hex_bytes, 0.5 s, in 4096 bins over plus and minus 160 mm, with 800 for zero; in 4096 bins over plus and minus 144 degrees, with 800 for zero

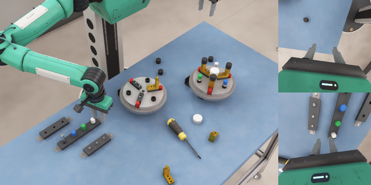R -161 1038 796, 0 100 0, -90 0 43, 26. L 310 917 1331, 0 100 0, -66 0 75, 56. Base. Camera 1116, 0 75 66, 100 0 0

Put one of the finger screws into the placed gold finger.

B4B6EF9477F97FD91BC278047FB8018008008007E0800800800
